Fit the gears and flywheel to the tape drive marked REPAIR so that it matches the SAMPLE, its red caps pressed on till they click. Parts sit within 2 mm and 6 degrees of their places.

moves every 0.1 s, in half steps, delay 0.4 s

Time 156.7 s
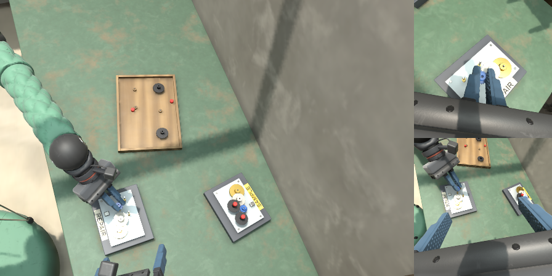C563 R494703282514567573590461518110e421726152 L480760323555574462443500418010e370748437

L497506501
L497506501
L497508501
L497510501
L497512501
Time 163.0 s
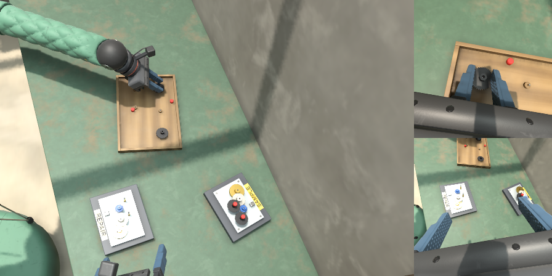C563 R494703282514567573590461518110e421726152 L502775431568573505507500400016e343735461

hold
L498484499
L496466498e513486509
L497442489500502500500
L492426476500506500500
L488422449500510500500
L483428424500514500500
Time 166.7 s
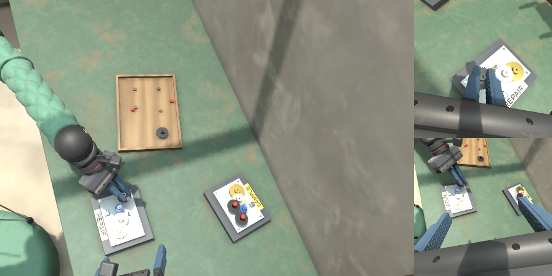C563 R494703282514567573590461518110e421726152 L483759329558574465448500415010e368746439

L497512501
L497516501
L497518501
L497518501
L497514501
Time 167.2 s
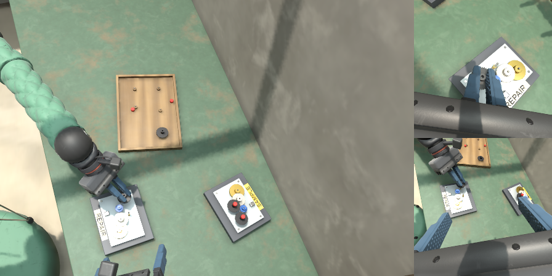C563 R494703282514567573590461518110e421726153 L483761330558574465448501415010e368747439

L497506501
hold
hold
hold
L497498501500500500510
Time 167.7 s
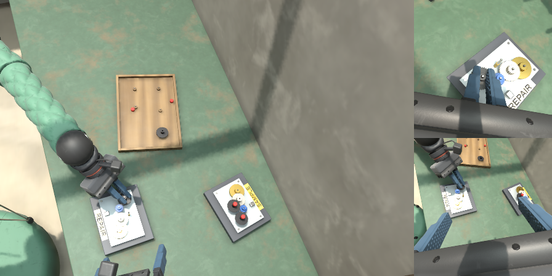C563 R494703282514567573590461518110e421726153 L483766330558574465448500415010e366748438

hold
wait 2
L498490499
L498478499
L499460506500500500508
L502442519500498500500e520476517
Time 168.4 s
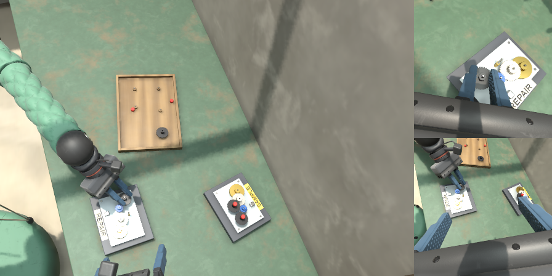C563 R494703282514567573590461518110e421726153 L483766330558574465448500415020e365748438

L508438542500494500500e515470528
L517444572498488499500e504468536
L523462592500484500500
L525476600500482500500
L528486604500480500500
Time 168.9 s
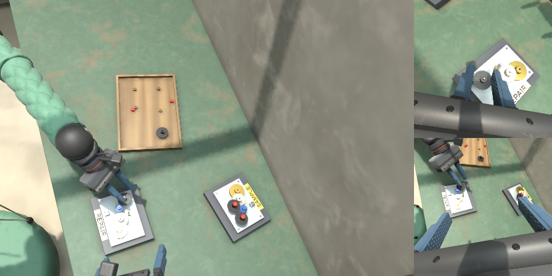C563 R494703282514567573590461518110e421726153 L484758332558574465449500414028e368746440

L527494606500480500500
L527498606500478500500
L526504603500478500500
L526516603500480500500
L524524598501482498500e479488519
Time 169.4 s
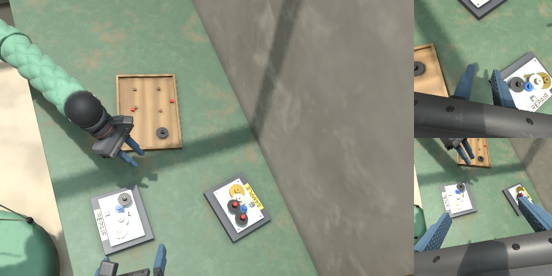C563 R494703282514567573590461518110e421726152 L491751357563574474462500407028e364739450

L519536582501484498500
L515546564501488498500
L507546535500494500500
L503536517
L497522505
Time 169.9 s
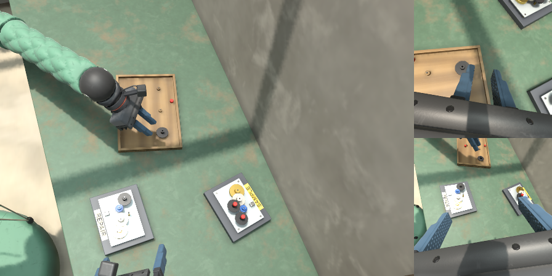C563 R494703282514567573590461518110e421726152 L498755383566574486479500402028e357736456

L497510501
hold
hold
hold
L516508499
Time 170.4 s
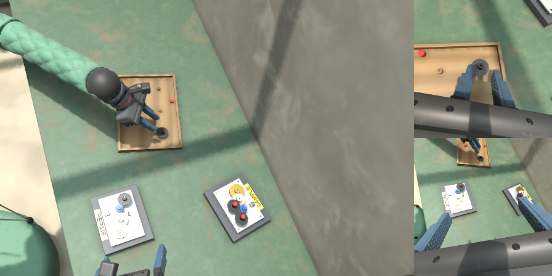C563 R494703282514567573590461518110e421726153 L500765390566574488483500401028e353738456

L533522497
L536534496
L525536499500498500500
L512530499
L502520501
L497508501
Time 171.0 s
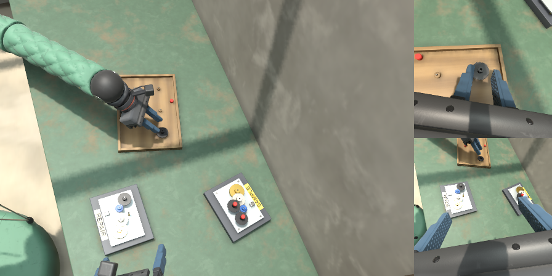C563 R494703282514567573590461518110e421726152 L504767389567574488483500401028e356739454

hold
hold
hold
L497498501500500500472
hold
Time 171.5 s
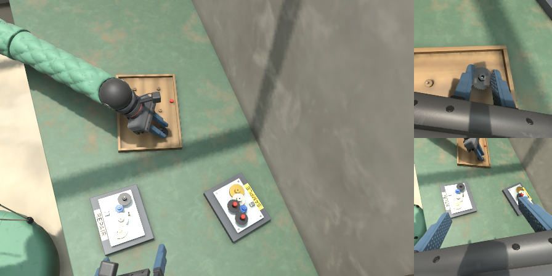C563 R494703282514567573590461518110e421726152 L508774389567574489484500401028e358741450

hold
hold
hold
hold
hold
hold
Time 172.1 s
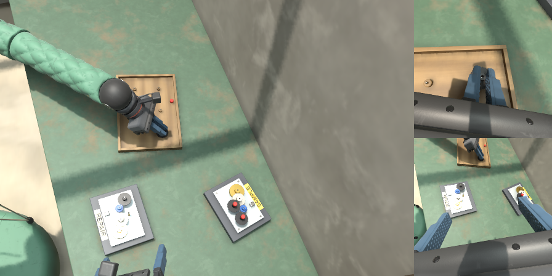C563 R494703282514567573590461518110e421726152 L508775389567574489484500401010e358741450

L497484501
L498468499
L496444494500502500500e519480512
L492428485500504500500e522476514
L487420464500506500500e527480509
L479424440500508500500e530490498
L474436419500510500500e533498488
L469454406500510500500e533506479
L468470400500510500500
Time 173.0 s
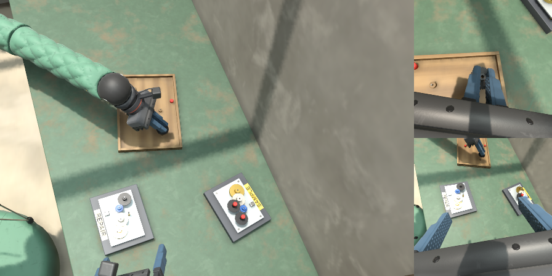C563 R494703282514567573590461518110e421726153 L507765387566574488483500402010e360738453

L468480396500512500500
L468490396498514499500
L467496398500512500500
L466498395500512500500
L467502398500512500500
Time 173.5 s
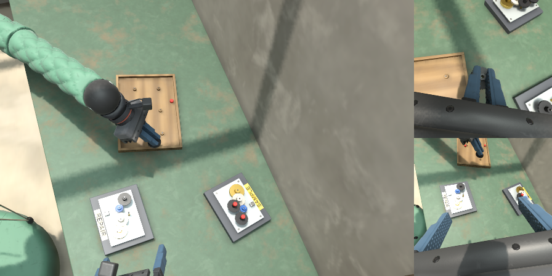C563 R494703282514567573590461518110e421726152 L501751367565574483475500403010e366738450

L467506398498510499500
L468510400498510499500
L472516418e522520457
L476524436500504500500e515518463
L487528464
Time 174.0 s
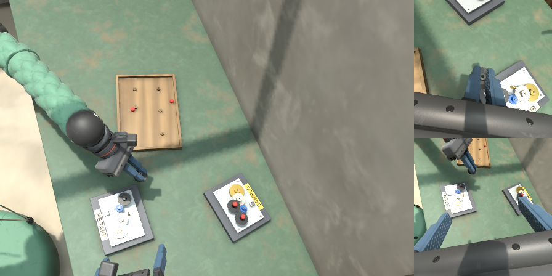C563 R494703282514567573590461518110e421726153 L493750340563574476464500407010e373744439

L493526487
L497516501
hold
L497498501
hold
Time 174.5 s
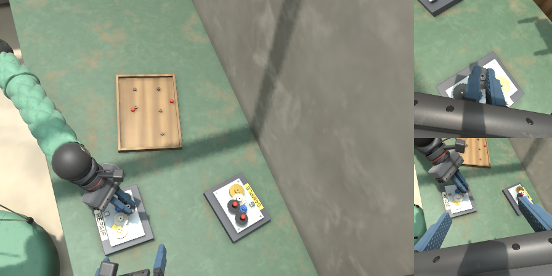C563 R494703282514567573590461518110e421726153 L487756320562574473460500409010e376750428

hold
L498500499
L498502499
L497504501
L497504501
L497506501
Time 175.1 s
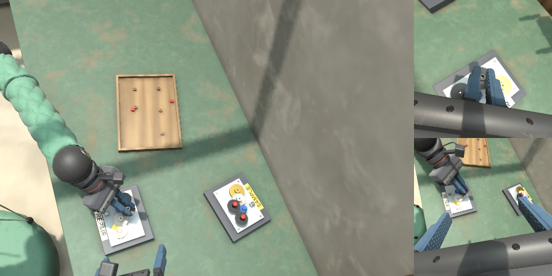C563 R494703282514567573590461518110e421726153 L487758320562574473460500409010e375751428

L497508501
L497512501
L497516501
L497518501
L497518501
